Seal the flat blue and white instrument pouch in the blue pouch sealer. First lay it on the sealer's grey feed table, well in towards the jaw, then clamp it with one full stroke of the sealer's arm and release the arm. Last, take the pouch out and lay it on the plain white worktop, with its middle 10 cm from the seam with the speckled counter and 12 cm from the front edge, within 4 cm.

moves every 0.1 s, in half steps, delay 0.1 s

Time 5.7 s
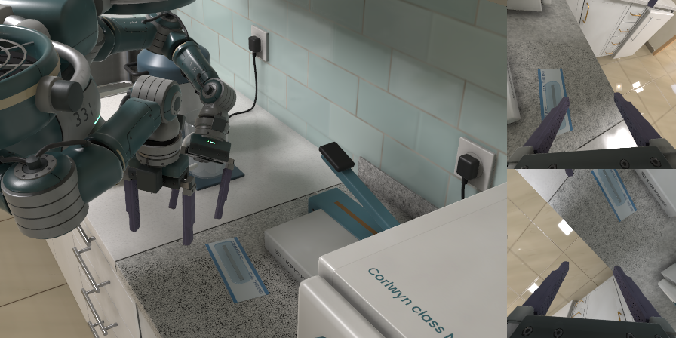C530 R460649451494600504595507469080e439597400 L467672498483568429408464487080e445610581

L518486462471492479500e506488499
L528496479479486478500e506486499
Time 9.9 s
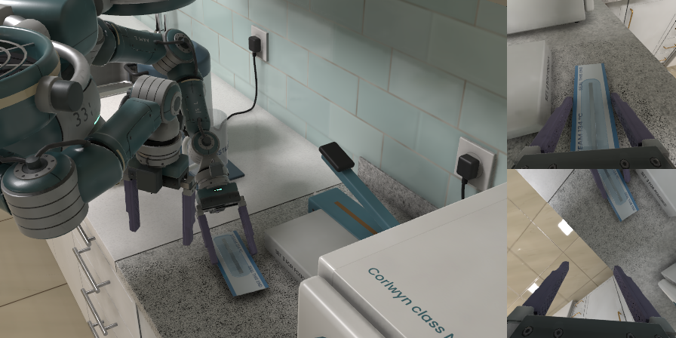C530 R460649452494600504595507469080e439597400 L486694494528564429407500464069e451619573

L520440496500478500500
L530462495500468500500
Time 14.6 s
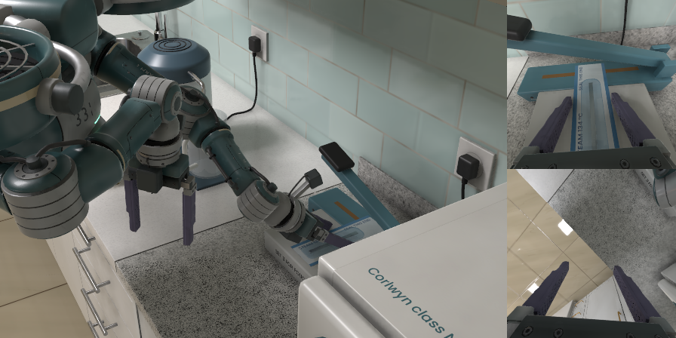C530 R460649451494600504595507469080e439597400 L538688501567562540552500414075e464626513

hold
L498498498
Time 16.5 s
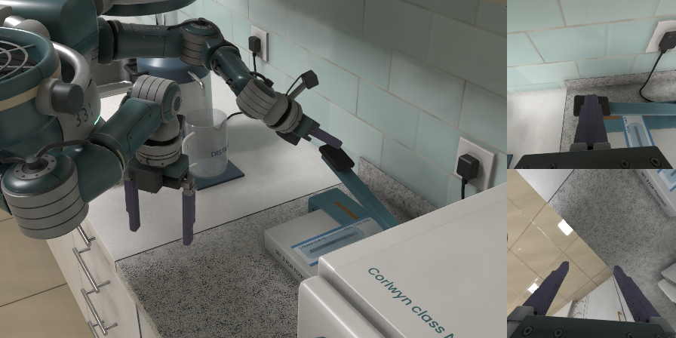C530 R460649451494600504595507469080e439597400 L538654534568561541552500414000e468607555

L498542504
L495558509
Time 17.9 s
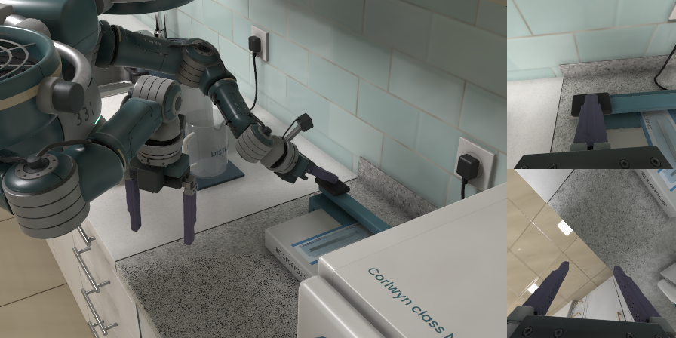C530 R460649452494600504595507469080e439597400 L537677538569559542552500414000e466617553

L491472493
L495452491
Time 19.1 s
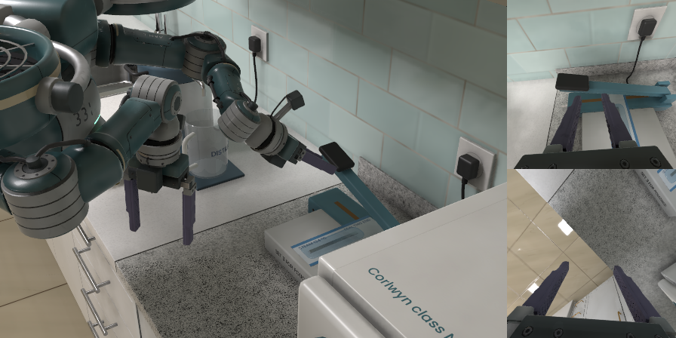C530 R460649451494600504595507469080e439596400 L530658516568561541552500414040e471611542

L503560421
L503548437
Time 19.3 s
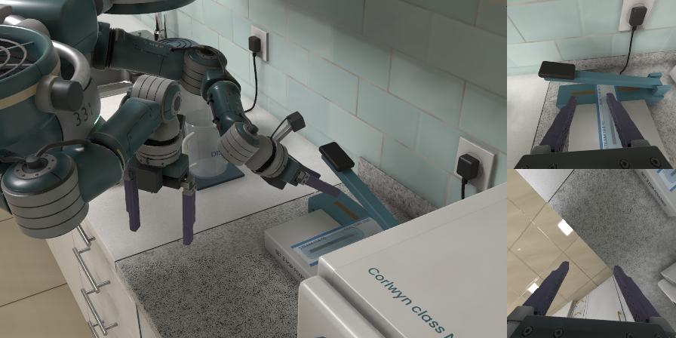C530 R460649451494600504595507469080e439596400 L531665507568561541552500414058e471615533

L501534456
L502518478
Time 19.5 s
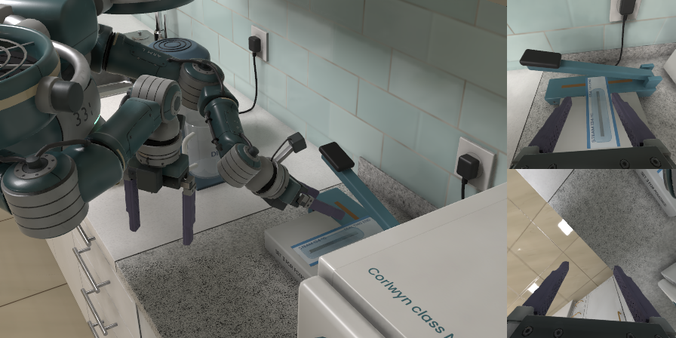C530 R460649451494600504595507469080e439596400 L531670500568561541551501414076e470618525

hold
hold
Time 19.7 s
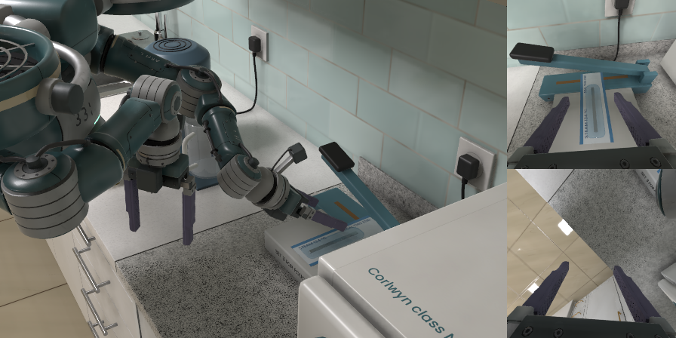C530 R460649451494600504595507469080e439596400 L531672497568561541551500414080e469619521

hold
hold
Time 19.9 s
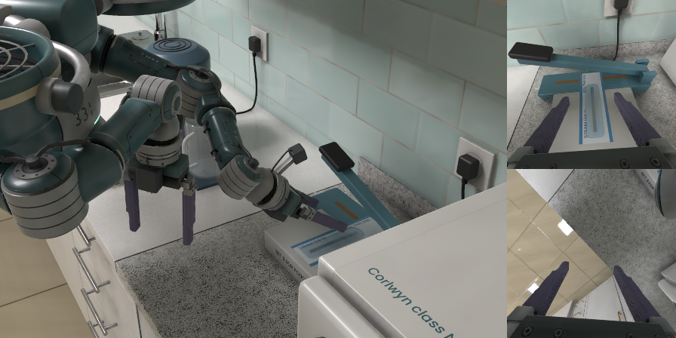C530 R460649451494600504595507469080e439596400 L531672497568561541551500414080e469619521

L513520507
L526538513
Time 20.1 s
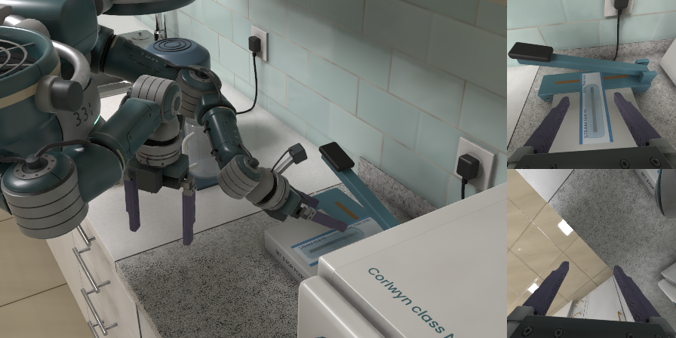C530 R460649451494600504595507469080e439596400 L531672497568561540551500414080e469619521

L528550517
L526548515
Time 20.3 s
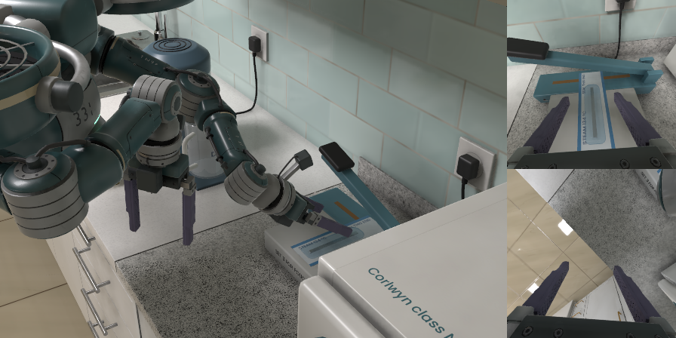C530 R460649451494600504595507469080e439596400 L534677499568561541551500414080e468621520

L517542512
L511532505
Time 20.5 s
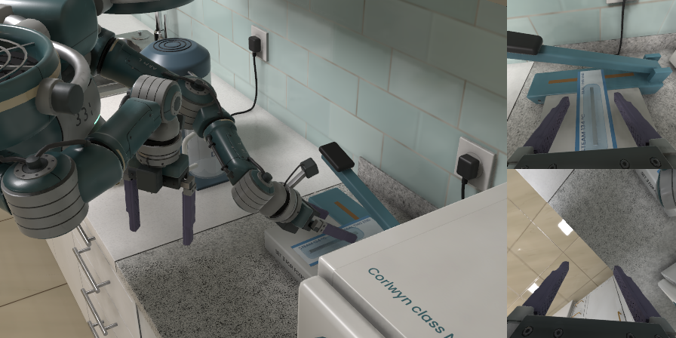C530 R460649451494600504595507469080e439596400 L537682501568561541551500414080e467623518

L504530500
L500526500
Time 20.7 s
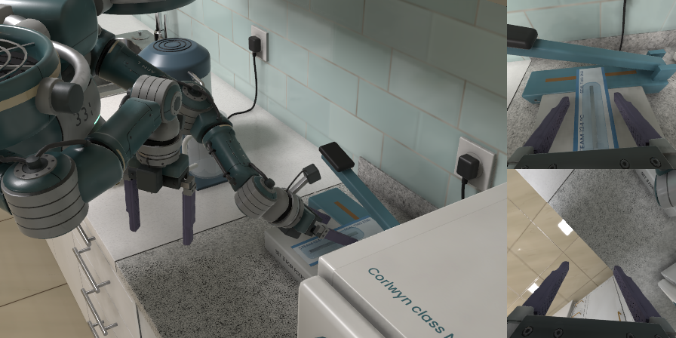C530 R460649452494600504595507469080e439596400 L538685501568561541551500414080e465625516

L498516500
L500506500
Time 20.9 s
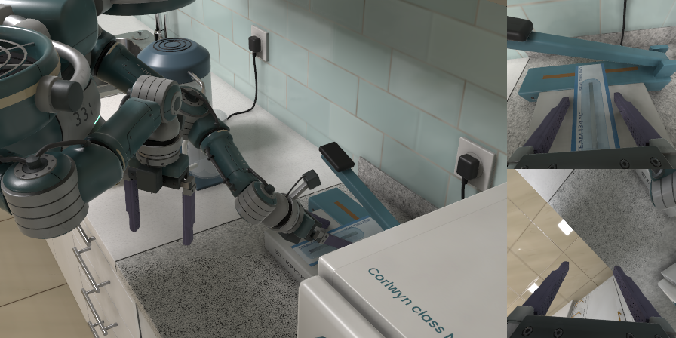C530 R460649451494600504595507469080e439596400 L538688501568561541551500414080e464626514

hold
hold
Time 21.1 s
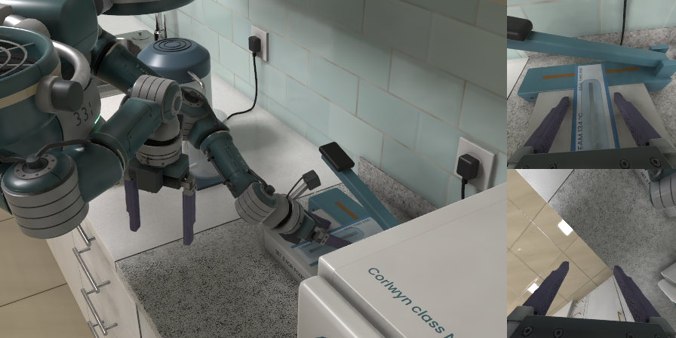C530 R460649452494600504595507469080e439596400 L538688501569561541551500414080e463626513

L498504500500498502487
hold
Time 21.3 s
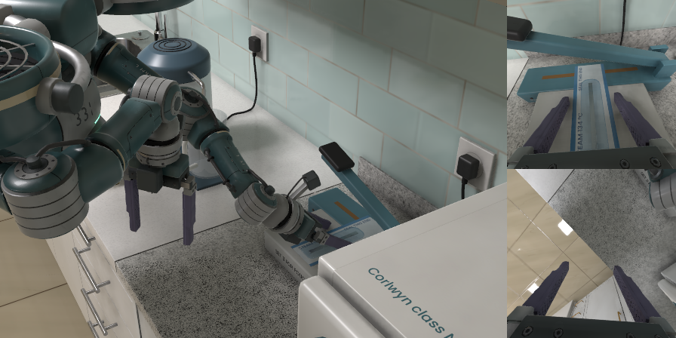C530 R460649452494600504595507469080e439596400 L538688501569560541551500414080e463626513

hold
hold
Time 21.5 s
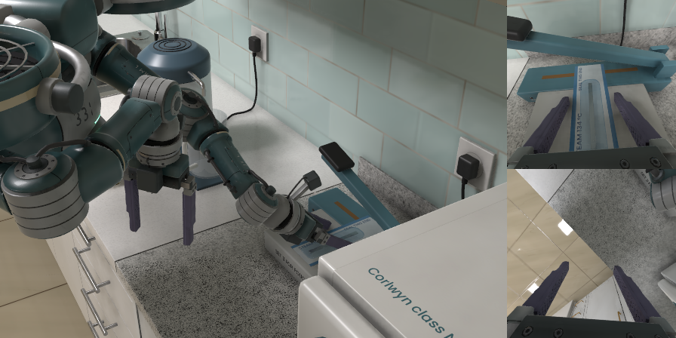C530 R460649451494600504595507469080e439597400 L538688501568561541552500414080e463626512

hold
hold
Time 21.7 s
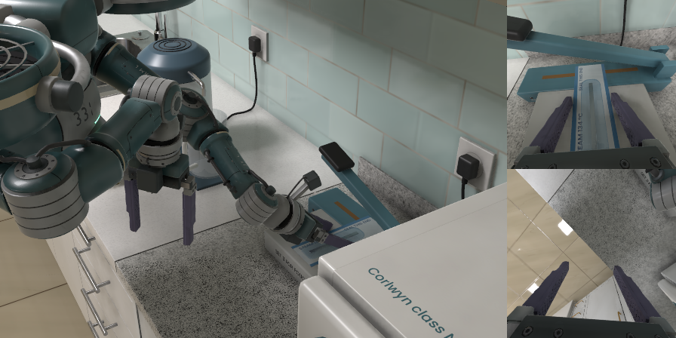C530 R460649452494600504595507469080e439597400 L538688501568561541552500414070e463626512

L496502500
L489490495500500502497
L481478490
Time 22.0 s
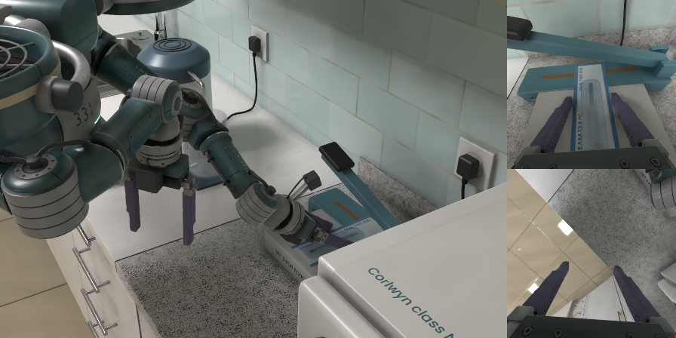C530 R460649451494600504595507469080e439597400 L538688501568561541552500414069e463626512

L468474480
L452482471500500500500e508490515
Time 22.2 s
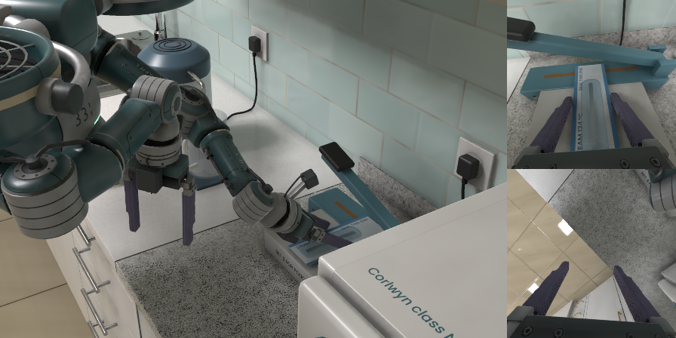C530 R459649451494600504595507469080e439597400 L536686500568561541551500414069e464625515

L438490465
L438492465
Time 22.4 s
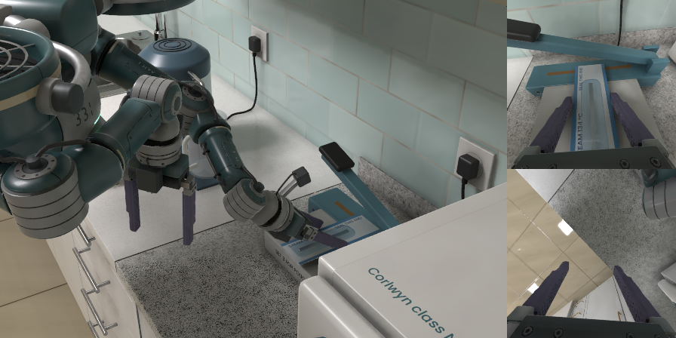C530 R460649451494600504595507469080e439596400 L531684497568561541551500414069e465625516

L448496468
L463498478
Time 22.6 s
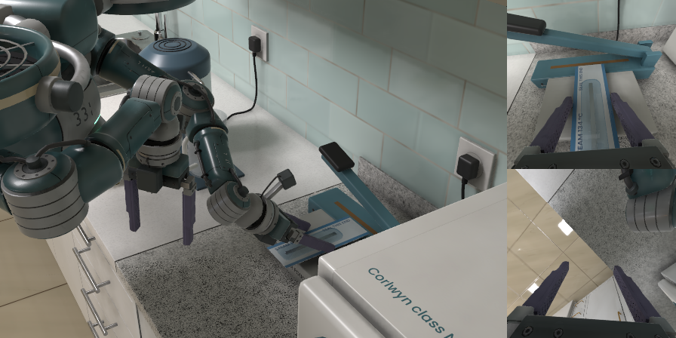C530 R460649452494600504595507469080e439596400 L525683493568561541551500414069e465625516

L481498490
hold
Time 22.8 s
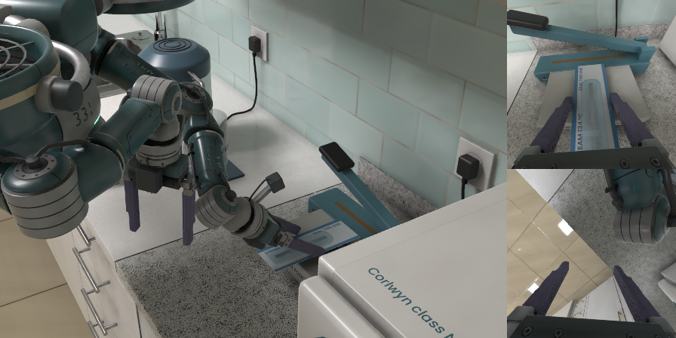C530 R460649451494600504595507469080e439596400 L521683491568561541551500414069e465625515

hold
hold
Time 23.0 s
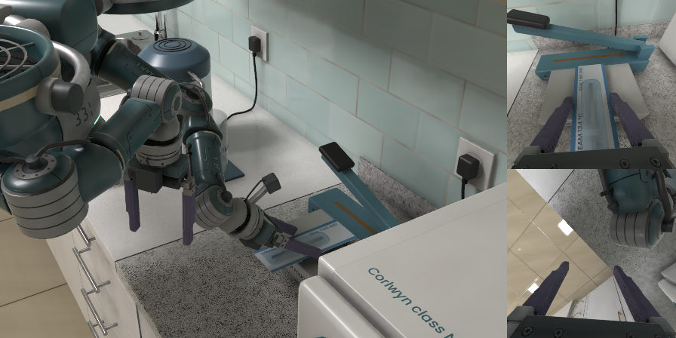C530 R460649451494600504595507469080e439596400 L520682490568561541551500414069e465625515

R500496500 L500496500
R500486500e500486500 L500484500e502482502
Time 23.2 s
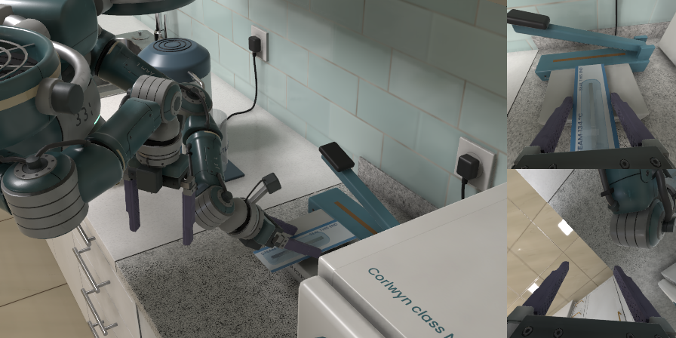C530 R460649451494600504595507469080e439596400 L520682490568561541551500414069e465625515

R500468500e500470500 L500468500e502466502
R500454500e500456500 L502454500e502456502
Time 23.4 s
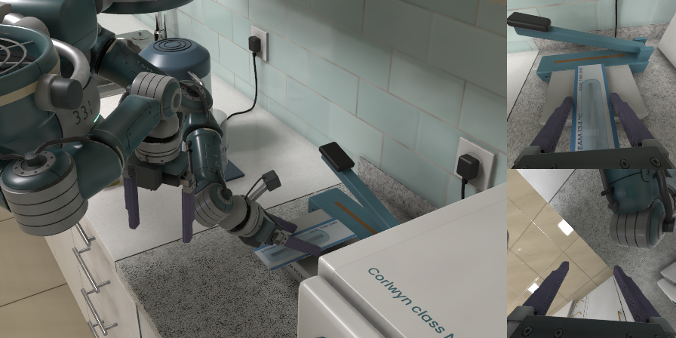C530 R459647452494600504595507469080e439596400 L520680490568561541551500414069e465624515

R500450500e500454500 L500450500e502456504
R500454500e500456500 L500454500e500458504
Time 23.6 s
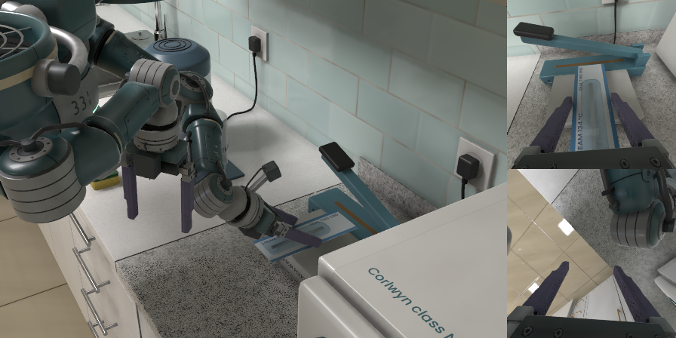C530 R459642452494600504595507469080e439591400 L520675490568561541551500414069e465620515

R500460500e500460500 L500460500e500460500
R500464500e500464500 L500464500e500462500
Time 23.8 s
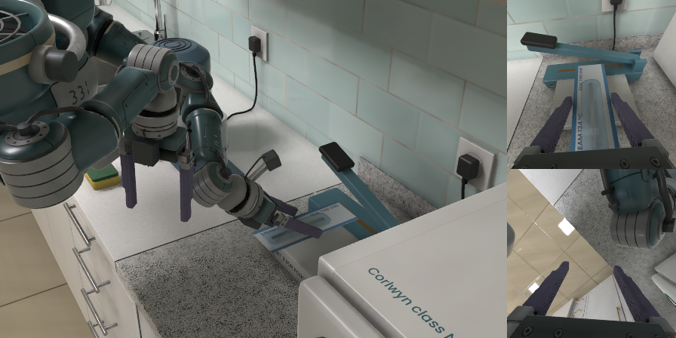C530 R459637452494600504595507469080e439586400 L520670490568561541551500414069e465615516

R500466500e500464500 L500464500e500462500
R500464500e500464500 L500464502e498462500
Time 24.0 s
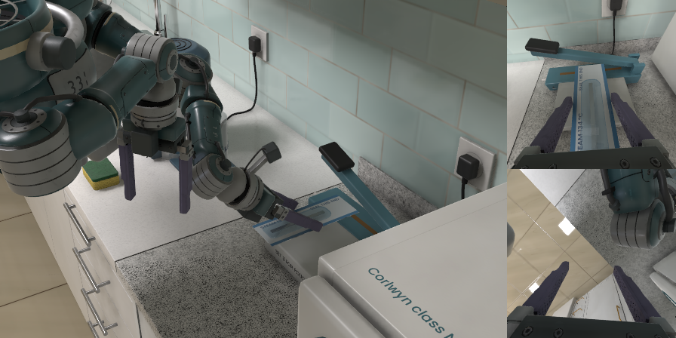C530 R459634452494600504595507469080e439582400 L520667490568561541551500414069e465611516

R500464500e500462498 L500464502e498460498
R502472500e500466498 L500472500e496466496
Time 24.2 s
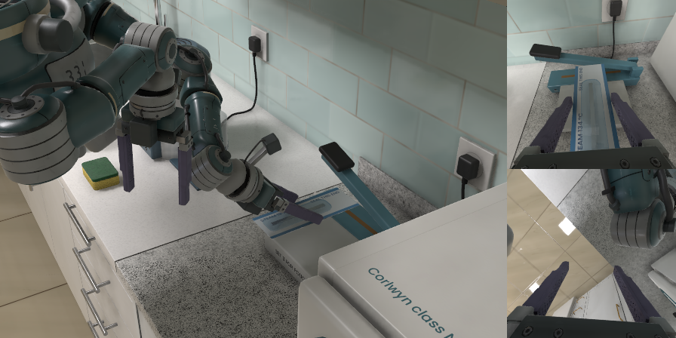C530 R459630452494600504595507469080e439579400 L520663490568561541551500414069e465607516

R500486500 Le496480496
hold
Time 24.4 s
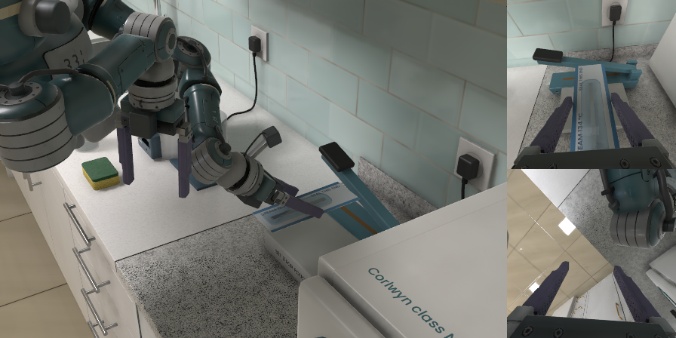C530 R460627451494600504595507469080e439575400 L520660490568561541551500414069e465603515

L500500500
hold
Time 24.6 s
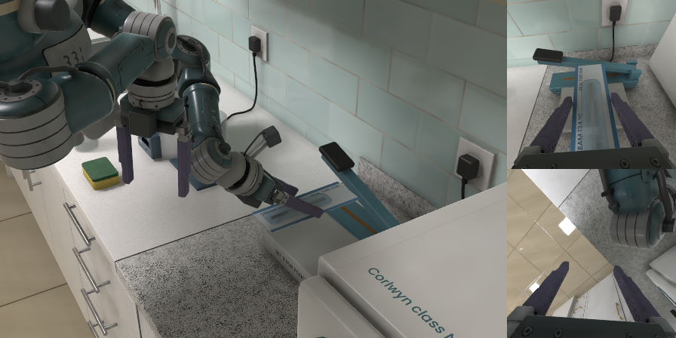C530 R459627452494600504595507469080e439574400 L520660490568561541551500414069e465602515

hold
L481508512500506500500
L459516525500512500500
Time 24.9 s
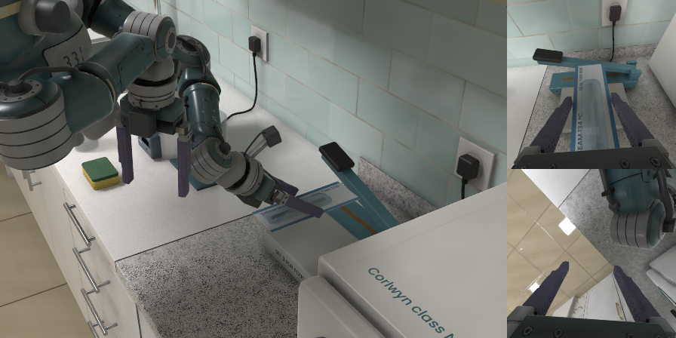C530 R459627452494600504595507469080e439574400 L520660490568561541551500414069e465602515

L434528540500516500500
L423532547500520500500
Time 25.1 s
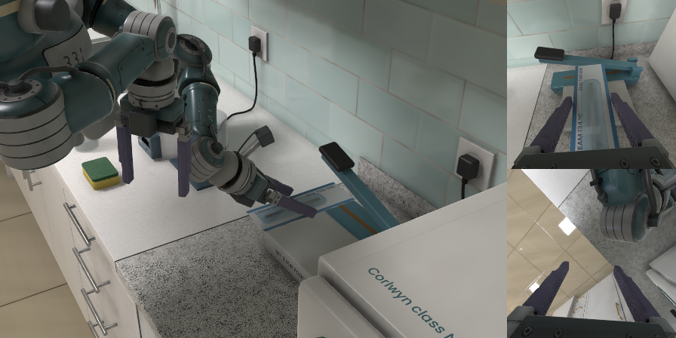C530 R459627452494600504595507469080e439574400 L516662493570561538548500412069e465604520

R500500500 L413536554500522502500
L413536554500522502500
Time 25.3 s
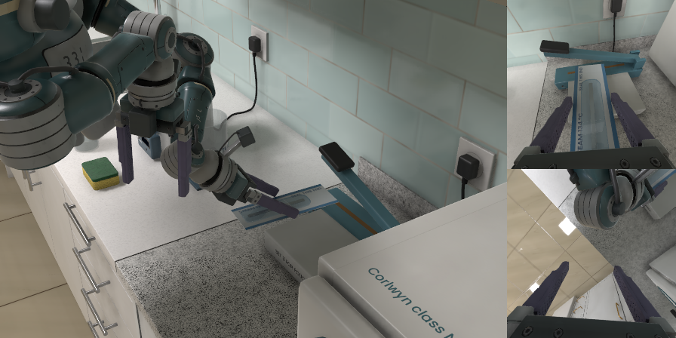C530 R459627452494600504595507469080e439574400 L508665497572561533541500409069e465606528

L413538552500522502500
L410538554500522502500
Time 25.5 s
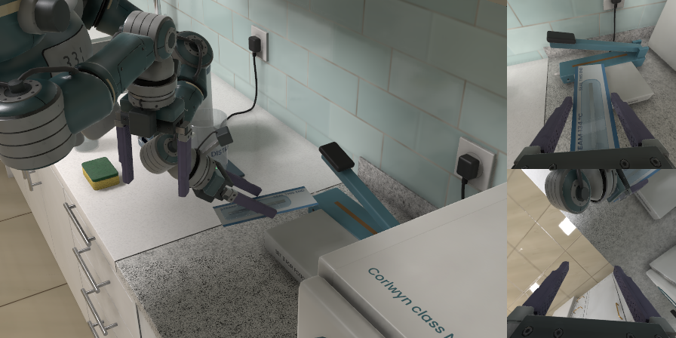C530 R460627452494600504595507469080e439574400 L499668502574561527534500406069e464608536

L411538552500522500500
L411538552500522500500
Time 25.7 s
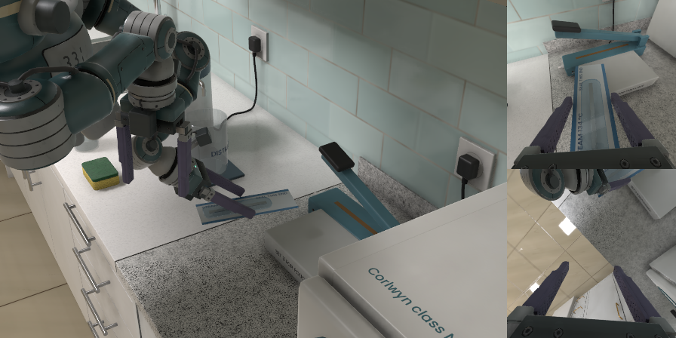C530 R459627452494600504595507469080e439574400 L490672508576562520526500403069e461610542

L411538552500522502500e452528560
L409536552500522502500e435530570
